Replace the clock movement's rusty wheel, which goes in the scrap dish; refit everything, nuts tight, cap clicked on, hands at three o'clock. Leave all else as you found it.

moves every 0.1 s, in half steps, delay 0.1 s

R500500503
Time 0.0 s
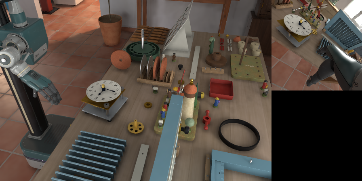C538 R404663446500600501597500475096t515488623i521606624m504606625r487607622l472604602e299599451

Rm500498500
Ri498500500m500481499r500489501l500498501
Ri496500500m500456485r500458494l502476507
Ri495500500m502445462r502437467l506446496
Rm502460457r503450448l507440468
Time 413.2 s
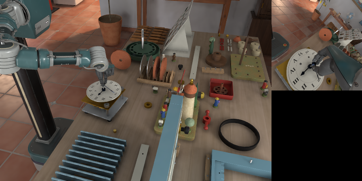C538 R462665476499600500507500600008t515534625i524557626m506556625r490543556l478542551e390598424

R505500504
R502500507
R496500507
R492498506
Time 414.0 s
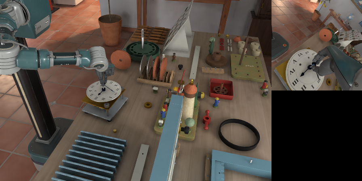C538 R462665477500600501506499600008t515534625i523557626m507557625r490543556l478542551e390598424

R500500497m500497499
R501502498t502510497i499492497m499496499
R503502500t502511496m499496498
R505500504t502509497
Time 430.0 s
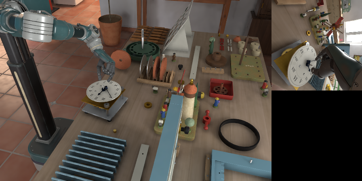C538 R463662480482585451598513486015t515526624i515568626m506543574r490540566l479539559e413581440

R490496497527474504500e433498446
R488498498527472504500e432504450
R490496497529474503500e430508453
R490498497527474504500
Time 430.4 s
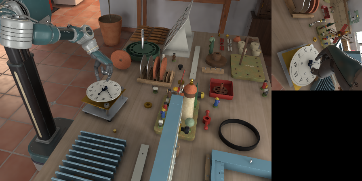C538 R461662480487593466598517509015t515525624i515568626m506543574r490540566l479539559e399581430

R490498497529474506500
R490498497529474506500
R490498497527472504500
R491502498526474503500
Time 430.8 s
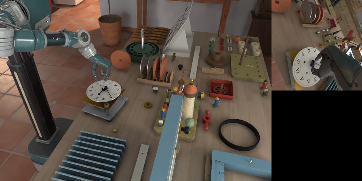C538 R459662480488598484593517533015t515525624i515568626m506543574r490540566l479539559e387583423

R494512498520482504500
R496524499513488503500
R496530502
R497528503
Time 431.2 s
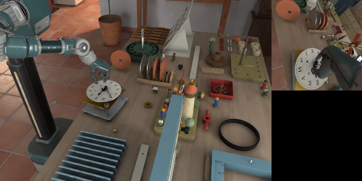C538 R458667479487599494589514544015t515525624i515568626m506543574r490540566l479539559e383587422

R497516503500500500500
hold
hold
R499508504e506498502
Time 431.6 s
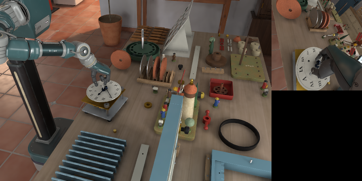C538 R458669479487599494589514544015t515525624i515568626m506543574r490540566l479539559e384588422

R502516501
R504512495
R505504491
R506500489
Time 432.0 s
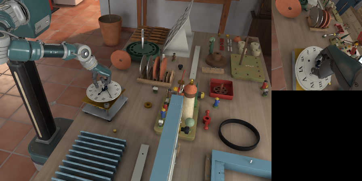C538 R459671478487599494589514544015t515525624i515568626m506543574r490540566l479539559e385588422

R506500489
R506498489
R506498489
R506498489
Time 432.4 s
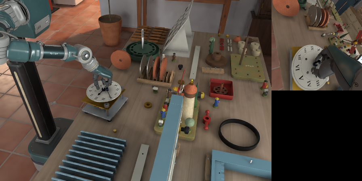C538 R461671475487599494589514544015t515525624i515568626m506543574r490540566l479539559e384588422

R506500489
R506500489
R506498489
R506498489
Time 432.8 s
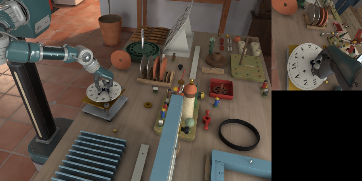C538 R463671472487599494589514544015t515525624i515568626m506543574r490540566l479539559e384588422

R505498488
R502500494
hold
hold
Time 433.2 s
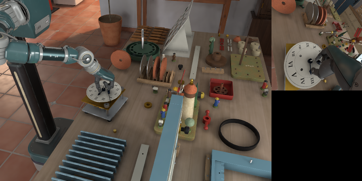C538 R463671471487599494589514544015t515525624i515568626m506543574r490540566l479539559e384588422

hold
R506498505
R512496507498502499500
R516496503498510499500
R514498496500518500500
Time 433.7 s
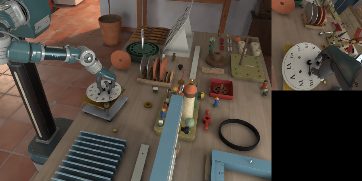C538 R466671471487599494591514539015t515525624i515568626m506543574r490540566l479539559e386588422

R510498490500524500500
R506498489501524498500e502496501
R499498494500514500500
R493498499
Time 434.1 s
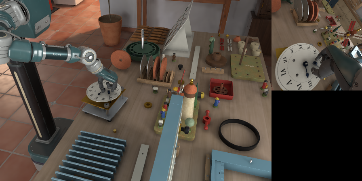C538 R468670469487599496595514527015t515525624i515568626m506543574r490540566l479539559e386587423

R492500501
R490498500
R492494501
R492492501
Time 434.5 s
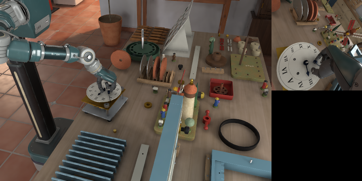C538 R466670468487599496595514527015t515525624i515568626m506543574r490540566l479539559e385587422

R492494501
R492494501
R492494501
R492494501
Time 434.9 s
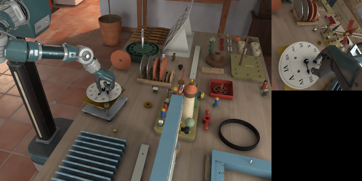C538 R464669468486599496595514527015t515525624i515568626m506543574r490540566l479539559e383587422

R490496500
R490496500
R489496501
R490498502
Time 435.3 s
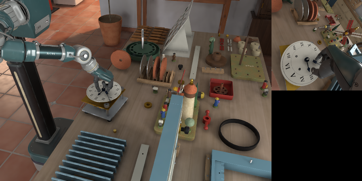C538 R462668467487599496595514527015t515525624i515568626m506543574r490540566l479539559e381587421

R492494501
R494490501
R497482503
R497478503
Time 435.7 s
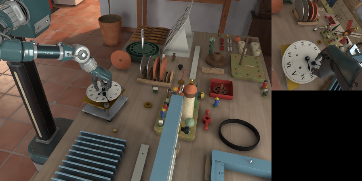C538 R462666467487599496595514527015t515525624i515568626m506543574r490540566l479539559e379587420

R500476503
R500480503
R500488503
hold
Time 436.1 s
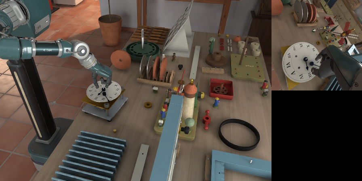C538 R462662467487599496595514527015t515525624i515568626m506543574r490540566l479539559e378586420

R497498503
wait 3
Rt500499500i500502500m500500501
Rt500491502i501511502m499501512
Rt500478502i503523502m498511532
Rt500469499i506530499m498539546
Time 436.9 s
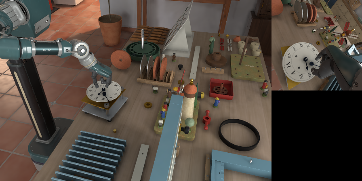C538 R462662467487599496595514527025t515520626i515576627m506543582r490540566l479539559e378586420

Rt500472497i505524497m500559536
Ri506514497m502546516
Rm502527502
hold
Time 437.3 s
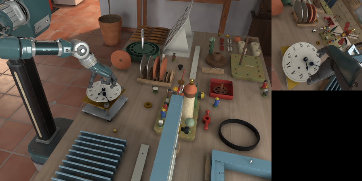C538 R462662467486599496595514527096t515489623i523604625m506599626r490540566l479539559e378586420

hold
hold
R499502502502486494500t500509502i500496501m500496500
R499506502505472491500t500515502i500490501m500490500
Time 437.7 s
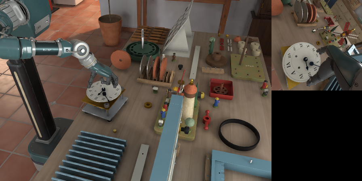C538 R462662467487599496595514528096t515488623i524605624m506606626r490540566l479539559e377586420

R500508500505466491500t500515501i500487501m500489500
R500506500505464491500t500511500i500489500m500489500
R499508502505464491500t500509500i500490500m500488500
R499508502505464491500t500511500i500490500m500488500
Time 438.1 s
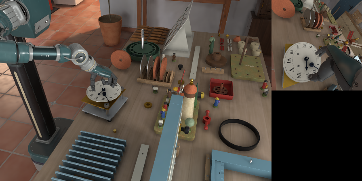C538 R462664467495600498585506552071t515506625i524590626m506592626r490540566l479539559e375589419

R499512502505468491500t500512500i500490500m500488500
R500514500504474493500t500510500i500490500m500488500
R499518502501484496500t500509500i500488500m500488500e504508501
R497518503
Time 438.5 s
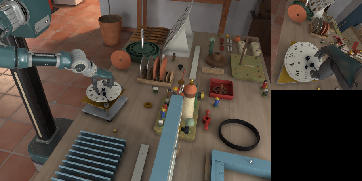C538 R463667467500600500572499569043t515519625i524577626m506576626r490540566l479539559e375592419

R499510502t500504499i500497499m500497499r500500499l500500499
Rt500501500i500497500m500498500r500501500l501500500
Ri500498500m500499500
Rt501504499i500496499m500497499r500500499l500500499
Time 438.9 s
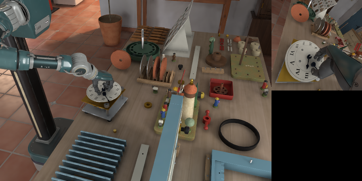C538 R463669466501600500571499570032t515523625i524570626m506570625r490540566l479539559e376592419

R497500503t500503500i500498500m500498500r500500501l500500501
R497506503t500504499i500498500m500498500r500499500l500499500
R497512503499500502500t500507499i499497500m500497500r500500498l500500499
R499514502t500500501i499500500m500499500r499500500l501500500
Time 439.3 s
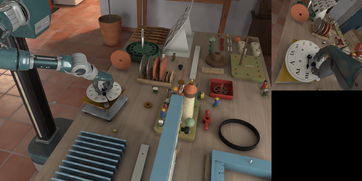C538 R463670467501600500571499570025t515527624i524567625m506567625r490540566l479539559e376593419

R499512502t500498500i500501500r500500501l500500501
Rm500501500l500500501
R499500504t500499500
Rt500502500i500498500m500498500
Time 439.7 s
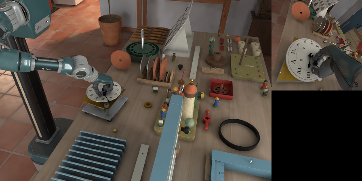C538 R463672466500600500571500570026t515527624i523567625m506567625r490540566l479539560e377593419

Rt500504500i500495500m500496500
Rt500505500m500496500
Ri500495500m500496500
Rt500503500i500495500m500496500
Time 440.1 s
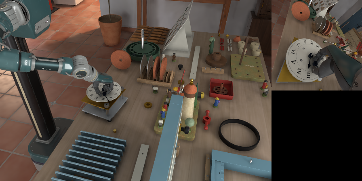C538 R463672466500600500571500570017t515531624i523563625m506563625r490540566l479539560e377593419

Rt500503500i500495500m500496500
Rt500504500i500495500m500496500
Rt500499500m501500500
Rt500504499i500498499m500499499r500500499
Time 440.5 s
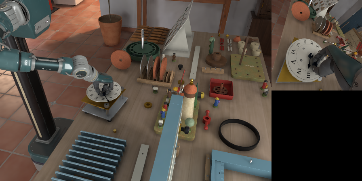C538 R463672467500600500571500570011t515532625i524558626m506559626r490540566l479539560e377593419

Rt501509497i499497498m500497498r500500498l500501498
Rt501513496i499496498m500495498r500500497l501500497
Rr500500497l501501497
Rt501510497i499495498m500495498r500500497l501501497
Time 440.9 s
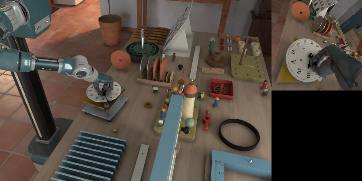C538 R463672466500600500571500570009t515534624i524558625m506560625r490540564l479539557e377593419

Rr500500497
Rm499494498r500500497l500500498
Rr500500497l500500498
hold
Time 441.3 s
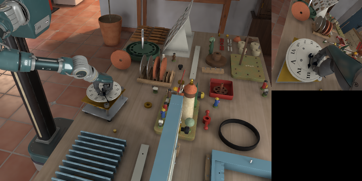C538 R463672466500600500571500570009t516534624i524557625m506559625r490540560l479540554e377593419

Rm500495498r500501498l500501498
hold
R499496502
R499484502r499501499l500501498
R497470503
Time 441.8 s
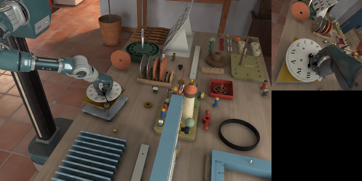C538 R463671466500600500571500570009t516534624i524557625m506559625r490541557l478541552e376593419

R497462503502498501500
R498462506502496501500i499495499r500501499
R500468510500484500500
R497480516500472500500
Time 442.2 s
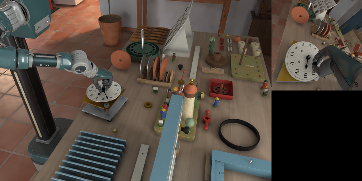C538 R463664467500600500569500572009t516534624i524557625m506559625r490542556l478542551e375592419

R495492519500464500500e523498506
R495498519500462500500e528500507
R496498520500462500500
R494500521500462500500
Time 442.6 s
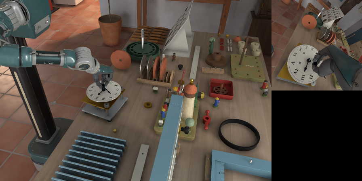C538 R462663470500600500548500588009t516534624i524557625m506559625r490542556l478542550e380592420

R494500521500462500500
R496498520500464500500
R496502517500470500500
R497506513500478500500
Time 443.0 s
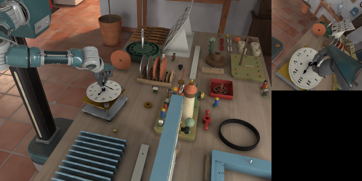C538 R461663474500600500522500598009t516534624i524557625m506559625r490542556l478542550e386594422

R496504507499488502500
R497500503
hold
hold
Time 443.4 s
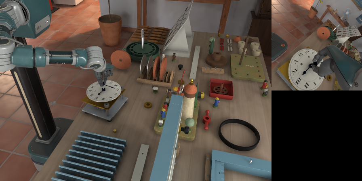C538 R461664475499600500514500599009t516534624i524557625m506559625r490542556l478542550e388594423

R499502502500498497500
R500506500500494497500
R500508500500492497500
R500510503
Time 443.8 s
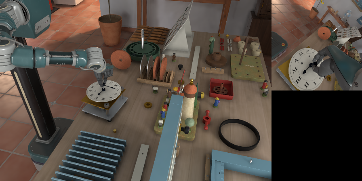C538 R461665475501600500510500599009t516534624i524557625m506559625r490542556l478542550e388595423

R497510503
R497498503
hold
hold
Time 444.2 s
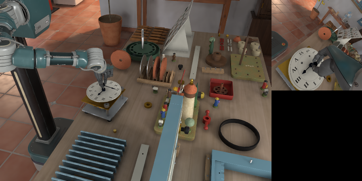C538 R461665475501600500510500599009t516534624i524557625m506559625r490542556l478542550e388595423

Rt499510497r500501500
hold
hold
hold
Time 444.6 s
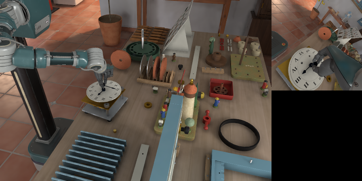C538 R461665475501600500510500599009t515534624i524557625m506559625r490543556l478542550e388595423

hold
R497498503500500503500
hold
R497500503
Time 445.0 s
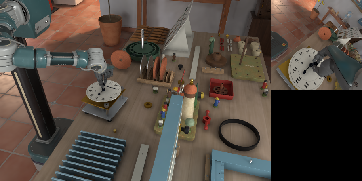C538 R461665475500600500510500599009t515534624i524557625m506559625r490543556l478542550e389595423

R497502503
R497504503t501509497
R497506503
R499508502t501508498i499496498
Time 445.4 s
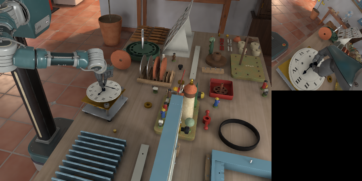C538 R461666475500600500510500599009t515534624i524557625m506559625r490543556l478542550e389596423

R499508502t501506499i499497499m500496498
R497506503l500500501
R496506502
R499508502
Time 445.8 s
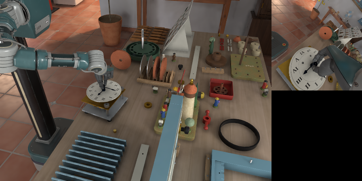C538 R461668475500600500510500599010t515534624i523558625m506559625r490543556l478542551e389597423

R499508502
R497508503
hold
hold
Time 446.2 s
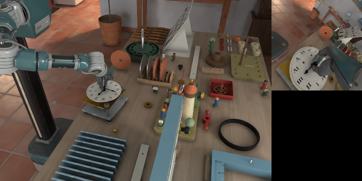C538 R461670475500600500510500599010t515534624i523558626m506559625r490543556l478542551e389597423

hold
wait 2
R499500502498500499500t500505499i500497499m500497499
Rt500502500i500499500m500499500
Rt500499500i500501500m500501500
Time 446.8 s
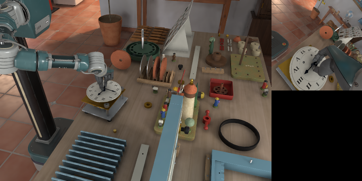C538 R461670475500600500510500599010t515533625i524558626m506560625r490543556l478542551e389597423

Rt500499500i500502500m500501500
Rt500498500i500502500m500502500
Rt500497500i500502500m500502500
Rt500494500i499507500m500506500r500499501l500499501
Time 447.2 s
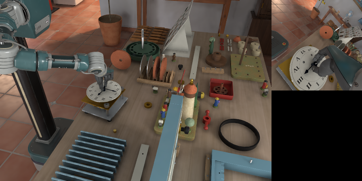C538 R461670475500600500510500599015t515531625i524560626m506562625r490543556l478542551e389597423

Ri500507500m500506500r500498504
Rm500504500l500499503
Rr500497504l501498506
Rr500499505
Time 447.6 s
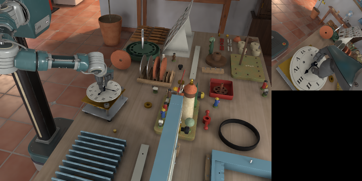C538 R461670475500600500510500599026t515526625i524567626m506567625r490540561l478540555e389597423

Rl500500503
Rr500501503l500500502
Rr500500502
hold
Rr500500501l501500501
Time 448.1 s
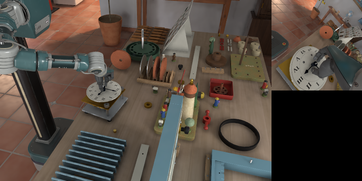C538 R461670475500600500510500599026t515526625i524567626m506567625r490540566l479539559e389597423

hold
R497496503
R497484503
R499470502
R500464503
R499468504
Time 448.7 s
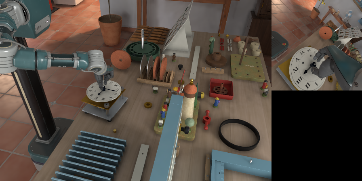C538 R461665475500600500510500599026t515526625i524567626m506567625r490540566l479539560e388596423

R497480503
R499492502
hold
hold
